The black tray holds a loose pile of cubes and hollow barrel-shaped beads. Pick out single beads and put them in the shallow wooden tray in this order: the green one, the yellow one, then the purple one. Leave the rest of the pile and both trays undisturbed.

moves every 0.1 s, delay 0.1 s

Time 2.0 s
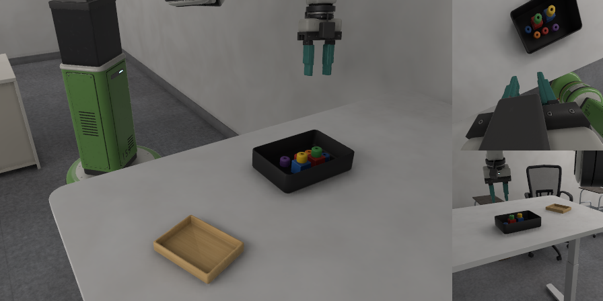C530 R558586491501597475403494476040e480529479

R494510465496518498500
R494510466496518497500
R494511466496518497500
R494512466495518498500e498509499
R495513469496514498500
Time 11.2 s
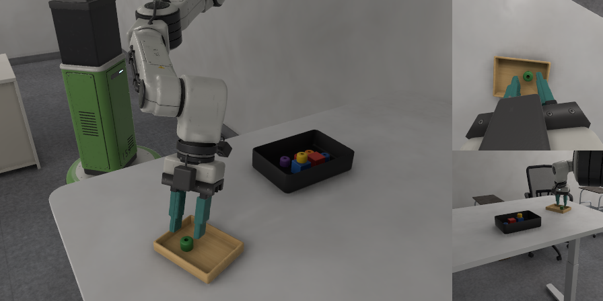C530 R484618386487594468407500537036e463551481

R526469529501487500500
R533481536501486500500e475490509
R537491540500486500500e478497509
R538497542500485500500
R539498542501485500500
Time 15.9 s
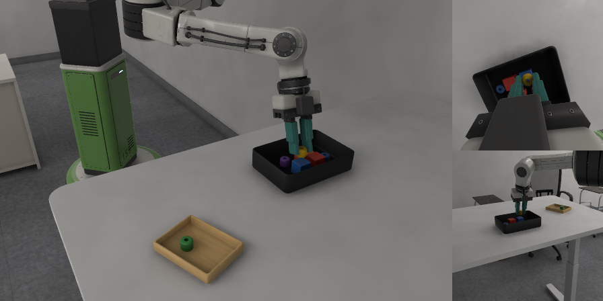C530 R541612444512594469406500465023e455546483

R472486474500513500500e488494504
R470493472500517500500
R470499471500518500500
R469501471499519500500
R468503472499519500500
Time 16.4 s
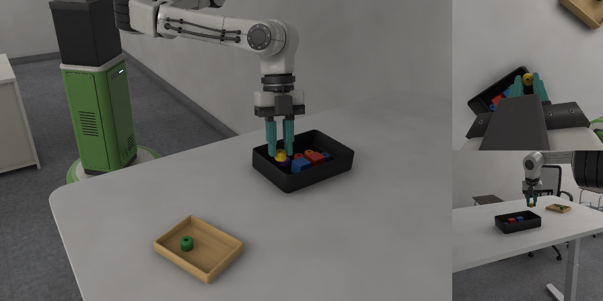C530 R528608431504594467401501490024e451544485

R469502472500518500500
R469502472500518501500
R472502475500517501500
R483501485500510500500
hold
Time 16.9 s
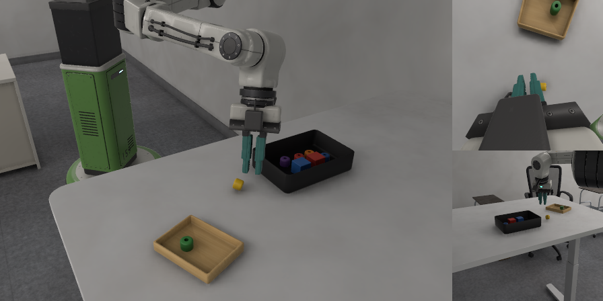C530 R512609417493594467402500522014e451544485

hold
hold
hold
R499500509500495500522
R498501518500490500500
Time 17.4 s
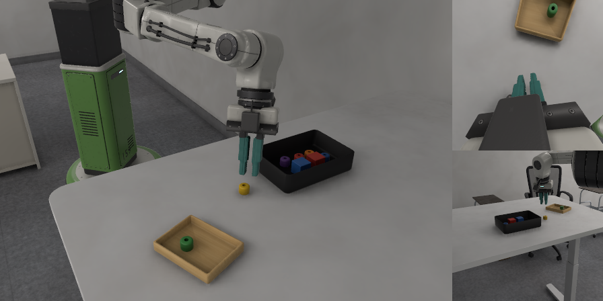C530 R512610418494594467402500520014e449544485

R497502525500486500500
R497503526500485500500
R497503525499484500500
R498504522499485500500
R499505517500489500500
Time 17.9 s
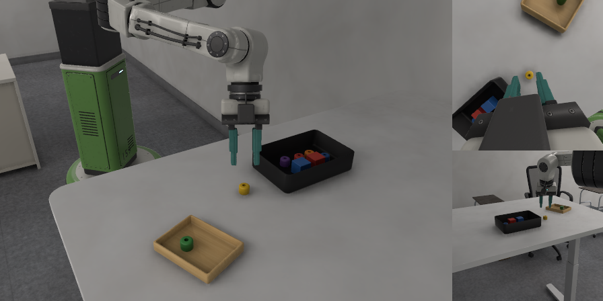C530 R510611429502594465400500496036e440544490

R499506511501493500500
R500504505
R500502502
hold
hold
hold
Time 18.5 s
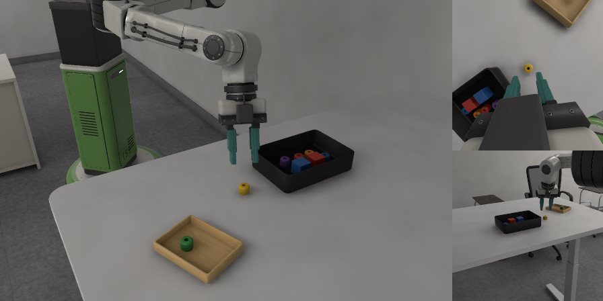C530 R510613433505594466401500487036e436545492

R500507498
R500515496
R500521494
R500522493499500500500
R500521494
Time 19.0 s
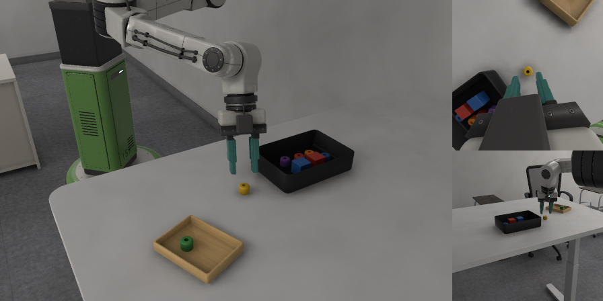C530 R510621431504594466401500488036e438549492

R500517495
R500512496
R500509497
R501505498
hold
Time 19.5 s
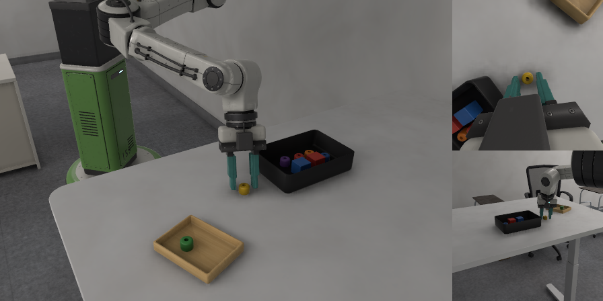C530 R510627429504594466401500488036e439553491

R500500500
hold
hold
hold
R500500500500500500478
Re499503501
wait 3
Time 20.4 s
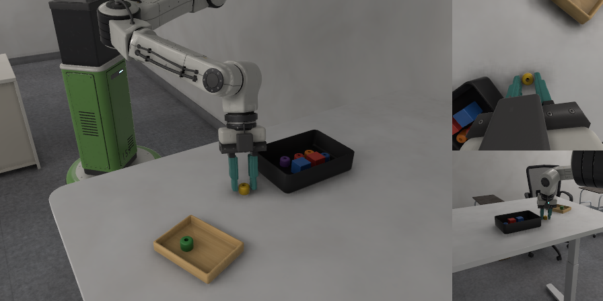C530 R510627429504594466401500488023e439554491

hold
hold
R500500500500500501492
hold
hold
hold
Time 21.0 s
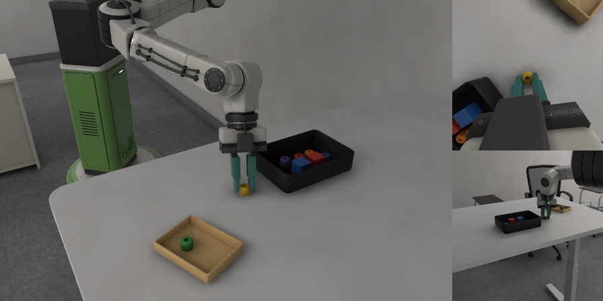C530 R510627429504594466401499488021e440554491

hold
R499489498
R498479495500501500500
R495473486500505500500
R493474478499510500500
R491479471499515500500
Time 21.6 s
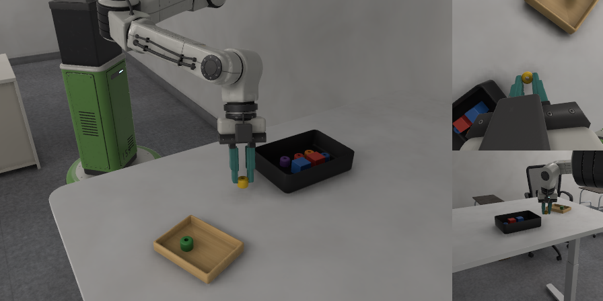C530 R509618423501594465400499495021e441548490

R489485468498518500500
R489492466498518500500
R488495466498518500500
R488497466498519500500
R488497466498519501500
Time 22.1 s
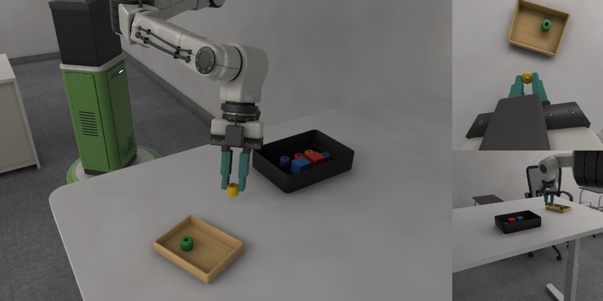C530 R503613406490593465404500527021e451546485

R489498466498518501500
R489500467498517500500
R490503470499515500500
R491505475499511500500
R494506482499506500500
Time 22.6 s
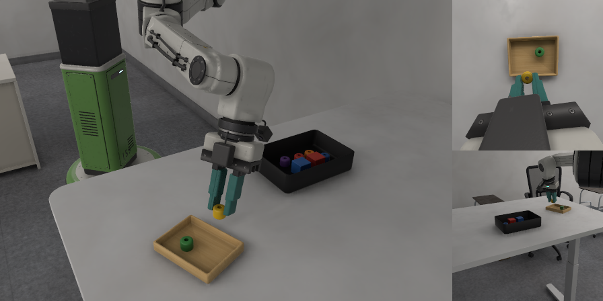C530 R498614391480592467414500552021e465547480

R496507489
R499505495
hold
R500500500
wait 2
R499507498502500499500
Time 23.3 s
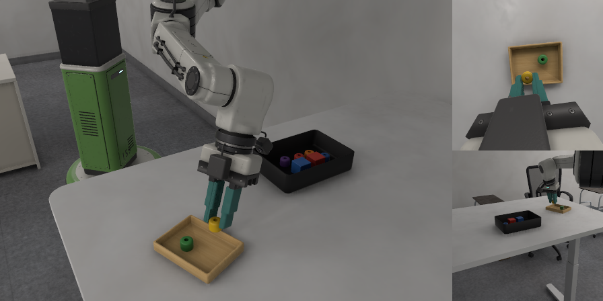C530 R497616387479592467416500554021e472549479

R498513495505500497500
R497517495506500497500
R497517496505500497500
R498515497503500498500
R499513498
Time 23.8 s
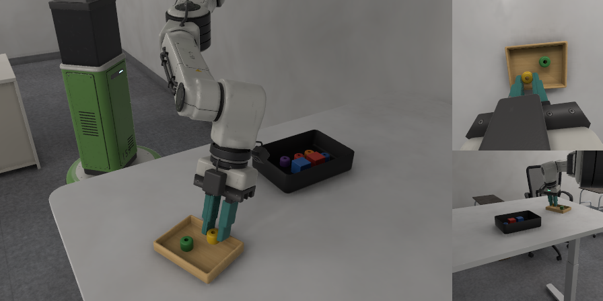C530 R495622385483595474416500554021e482554478

R499508499
R499506500
hold
hold
R500500500500500500500
hold
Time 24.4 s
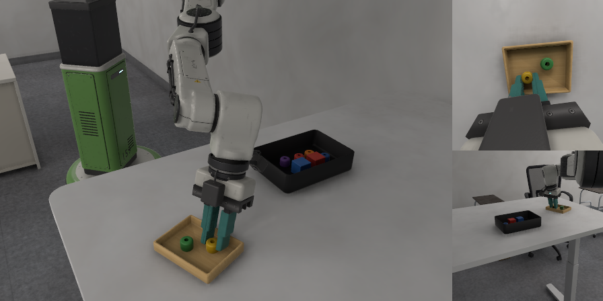C530 R495626384484595475416500554021e486556479

hold
hold
R500500500500500500515
hold
hold
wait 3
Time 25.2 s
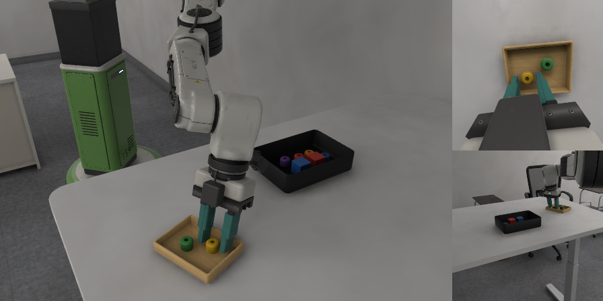C530 R495626384484595475416500554036e487556479

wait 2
R501489502
R503478505501501500500
R507470513501506499500
R513471523501511498500
R515478530501516498500
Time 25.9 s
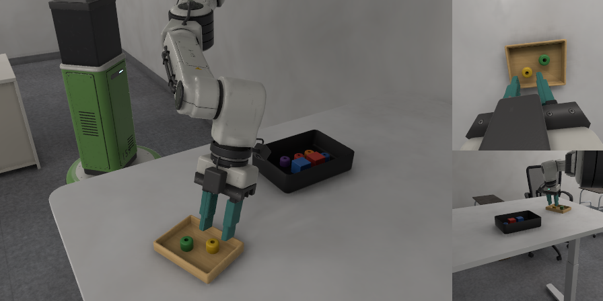C530 R497619387483596476418500557036e480552478

R518486532501519498500
R520493533501520497500
R520496534501520497500
R519499535502521497500
R521499534502521498500
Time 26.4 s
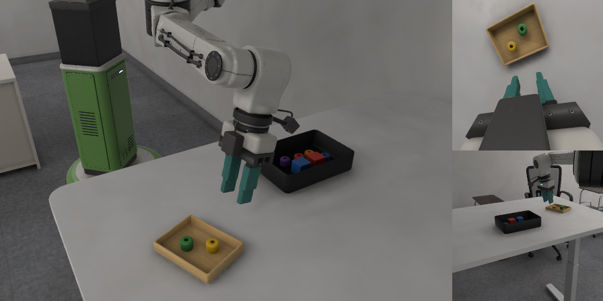C530 R507612405480597483443503582036e468546480

R520499534501520498500
R520498534501520497500
R520498534501520497500
R521499534502520497500
R521499534502520497500
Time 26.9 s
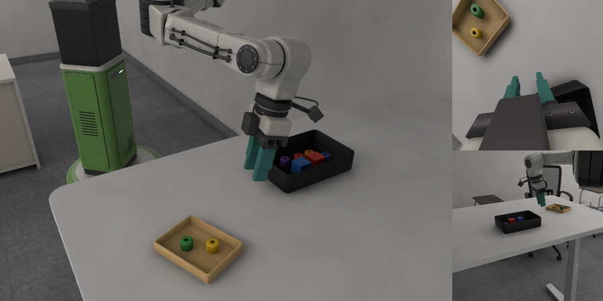C530 R517611423480598492476503597036e466546480

R520499533501520498500
R520499533501520498500e501509500
R521499534501520497500
R520499534501520497500
R520500533501520498500
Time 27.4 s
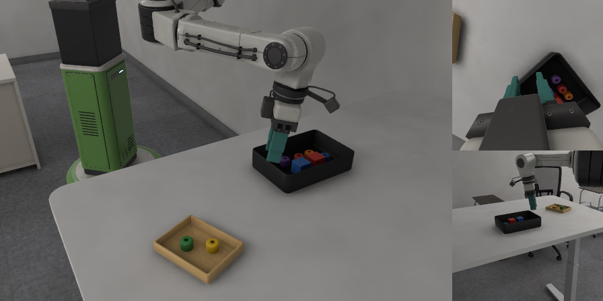C530 R528611440484599500512502599036e465550480

R519502531501516498500
R517504527501511498500
R511505520501506499500
R507506513
R503505507
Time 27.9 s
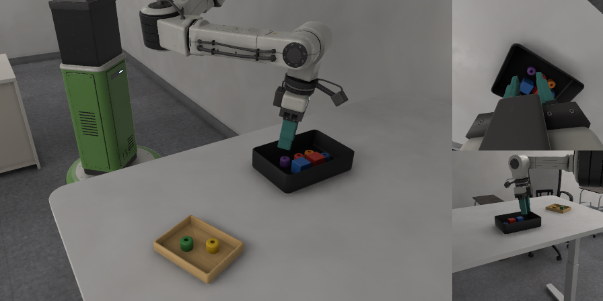C530 R535613454487599505533500595036e466553480

hold
hold
hold
hold
R499510500500503500500
R498520500500505500500
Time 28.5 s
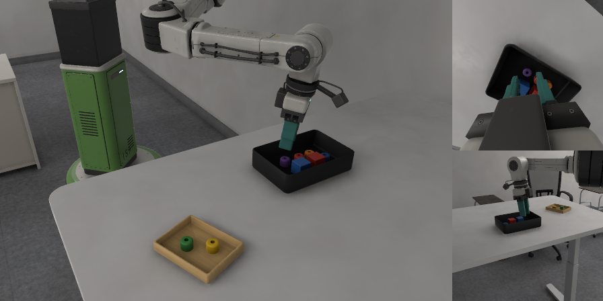C530 R536615455487599505534499594036e466554481

R497525501500505500500
R498523501499503500500
R498518500499502500500
R498513501
R498507501
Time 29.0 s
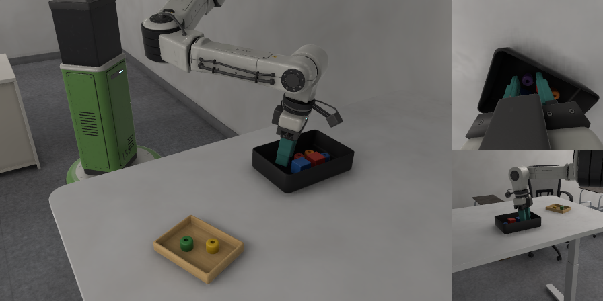C530 R535626455487599505539500592036e466560482

hold
R500500500
hold
hold
R500500500500500500477
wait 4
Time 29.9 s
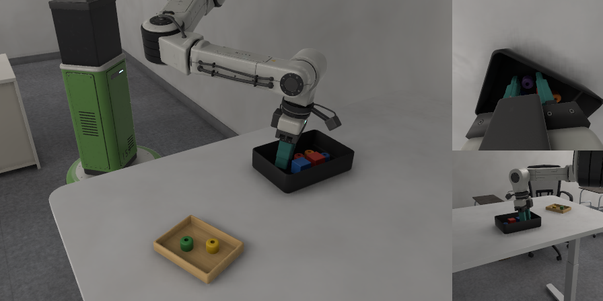C530 R535626455487599505539500592027e466560482

hold
hold
hold
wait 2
R499488499
R498477497500499500500
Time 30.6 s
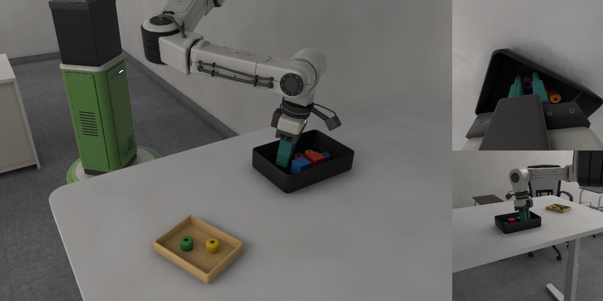C530 R535625455487599505539500592022e465559482

R493467491500495500500
R488466486500490501500
R482471478500486501500
R480481474500483502500
R477490471500482502500e494491501
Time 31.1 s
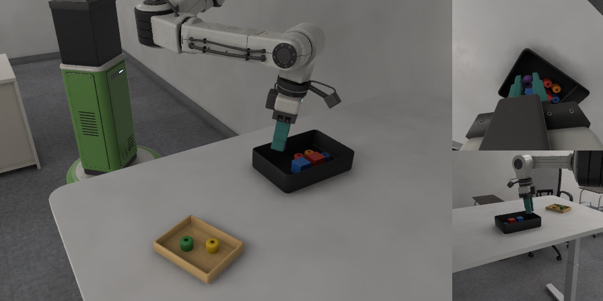C530 R528611446485599503521500598022e463549481

R476496470499481502500e495496501
R475500469499481502500
R476501468499481502500
R476502469500481501500
R476501469500481501500
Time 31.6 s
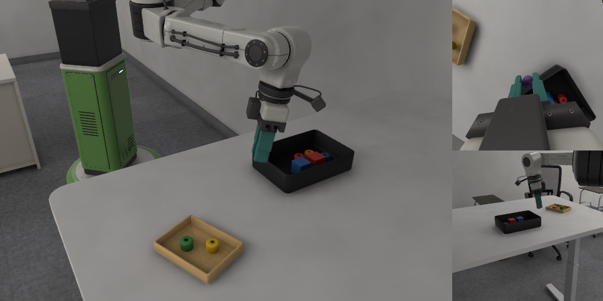C530 R516610430482598497487501599022e460547482

R475501469499481502500
R476501468499481502500
R476501469499481502500
R476501469499481502500
R476501469499481501500
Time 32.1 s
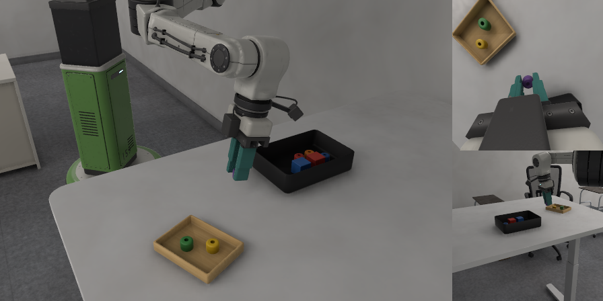C530 R505611415481598490458501591022e460546482

R477501468499481501500
R477503469499481502500
R478504470500482502500
R480506474500486501500
R483507478499491501500
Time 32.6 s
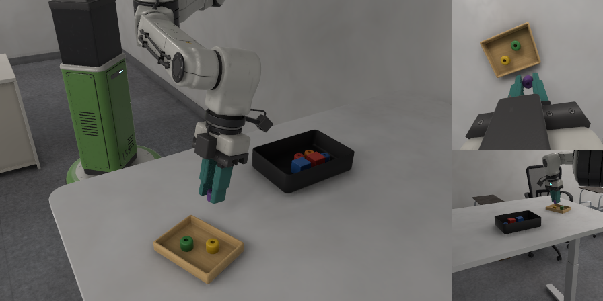C530 R493612399483597484431500572022e463547481

R488509485499495501500
R493508491
R497506496
hold
hold
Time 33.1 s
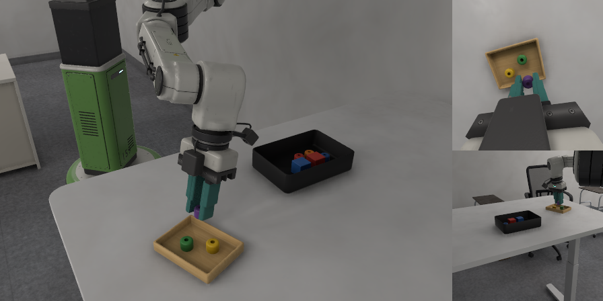C530 R488616393483597482427500568022e468549480

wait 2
R498506499
R497513498
R497517497
R497515497
R498513498
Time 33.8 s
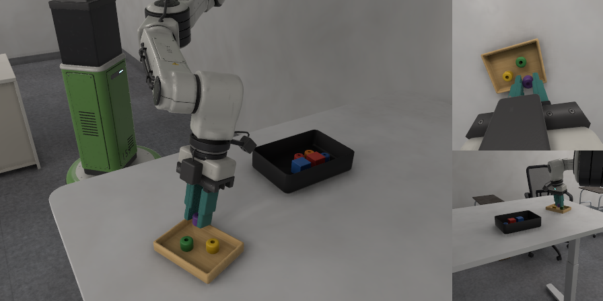C530 R487621392483597483427500568022e470553480

R499511499
R499508500
R499505500
hold
R500501500
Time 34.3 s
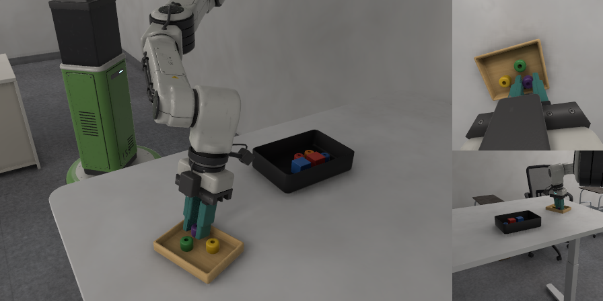C530 R486626392483597482427500568022e471555480

hold
hold
R500500500500500499514
hold
hold
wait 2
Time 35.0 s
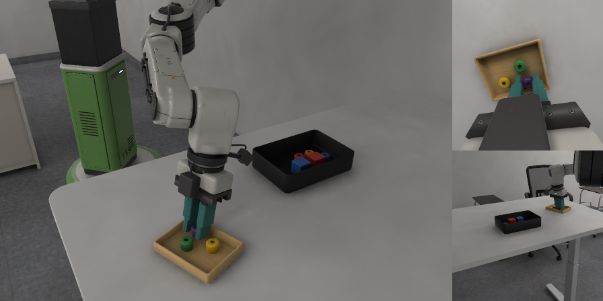C530 R486626392484597483427500568025e471555480

hold
hold
hold
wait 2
R500490500
R500480501
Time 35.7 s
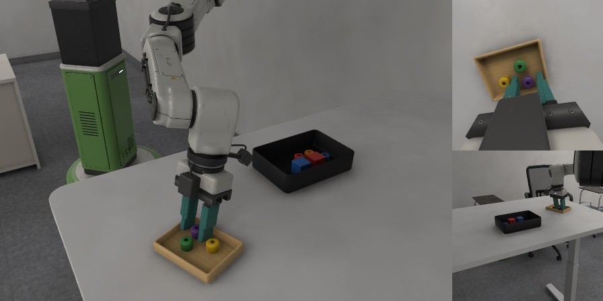C530 R487625392484597483427500568036e471554480

R500469502
R500463504
R500459510
R500459515
R500465516
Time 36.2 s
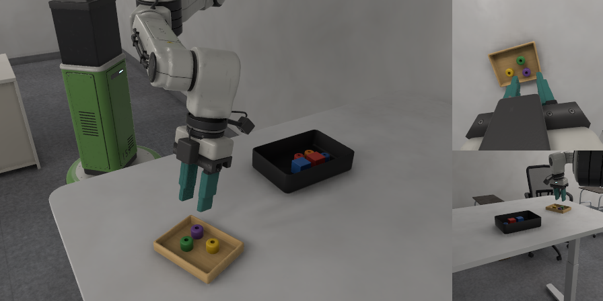C530 R486606396484597482427500568036e461544481

R500472515
R500482511
R500488507
R500494504
hold
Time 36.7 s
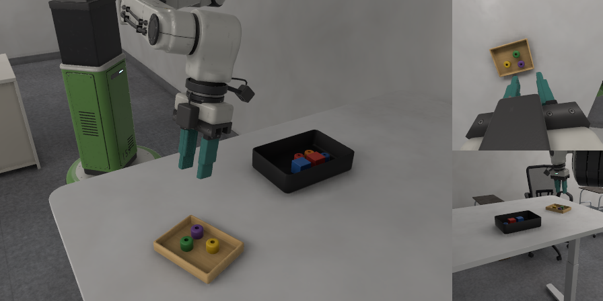C530 R486597401484597482427500568036e455538483

R501500500
hold
hold
hold
hold
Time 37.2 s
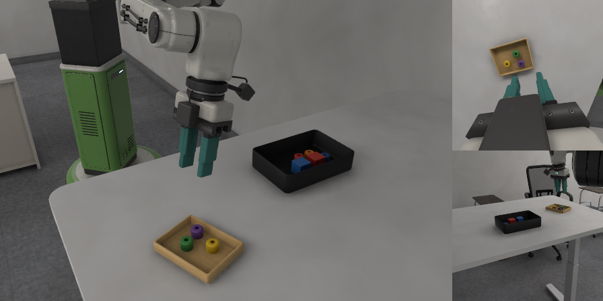C530 R487597401484597483427500568036e456538483

hold
hold
hold
hold
hold
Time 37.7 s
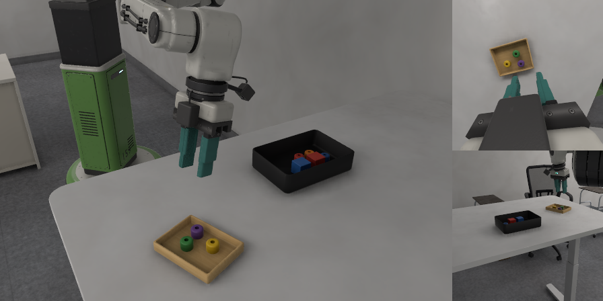C530 R487597401484597483427500568036e456538483

done
